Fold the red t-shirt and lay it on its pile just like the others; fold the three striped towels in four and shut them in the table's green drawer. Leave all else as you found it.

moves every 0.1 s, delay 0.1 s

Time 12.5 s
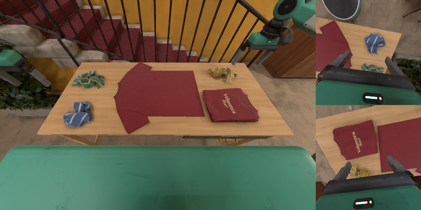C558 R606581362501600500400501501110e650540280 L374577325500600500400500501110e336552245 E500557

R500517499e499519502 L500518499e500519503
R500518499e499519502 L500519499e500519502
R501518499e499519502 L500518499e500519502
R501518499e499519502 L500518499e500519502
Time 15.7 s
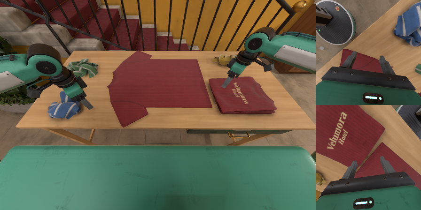C558 R591605351500600500434500425067e651545279 L417603320500600500436500577067e340552266 E500557

R489517492500483500494 L530518495500517500494
R489517492500483500500 L530518495500517500500
R491517492500483500495 L529518496500517500495
R490516492500483501500 L529517496500517499500
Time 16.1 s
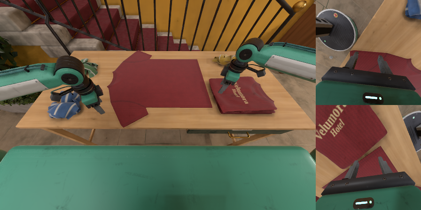C558 R586613348500600500459500409056e650548281 L432612318499600499461500592056e347556282 E500557

R490516492500484500494 L530518495500517499494e518506531
R490516492501484500500 L530518495501517500500
R490517491500483500495 L530518496501517500495
R490517491500483500500e496502507 L530518495500516499500
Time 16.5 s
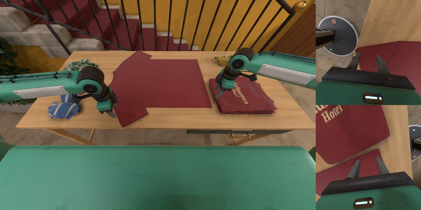C558 R582621345500600500484500401045e649551282 L446621316499600500486500599045e355560296 E500557

R490515493500484501500 L527516496500515499500
R494509495500490500500 L516510497500510500500
R498502497500497500500
hold
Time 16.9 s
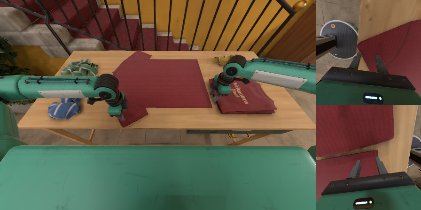C558 R579626343500600500499500400045e648551284 L453626315499600500501500600045e362563303 E500557

hold
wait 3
L499499499
hold
hold
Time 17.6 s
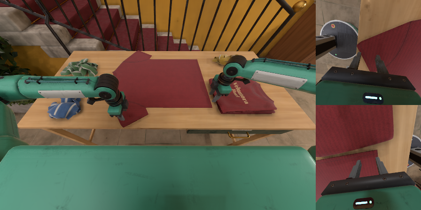C558 R579625343500600500499500400045e649551284 L453625315500600500501500600045e361563303 E500557

hold
R498511499 L498510497
R497522499 L496522496
R496526499 L496527495
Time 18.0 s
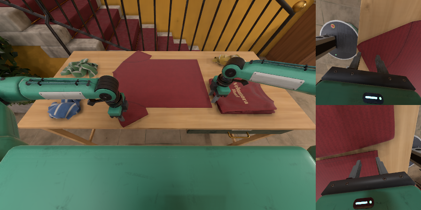C558 R579630343500600500499499400045e648553285 L452630315500600500501500600045e361566302 E500557

R496525498 L496525495
R498518498 L497517497
R500511499 L499511498
R500508499 L500508499
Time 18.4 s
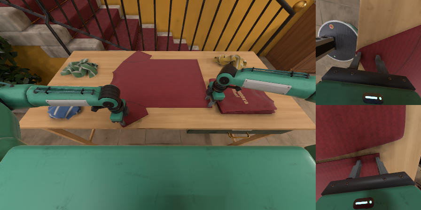C558 R578638343500600499499499400045e647556286 L451638313499600500501500600045e361569300 E500557

R500507499 L500507499
R500508499 L500504500
hold
hold
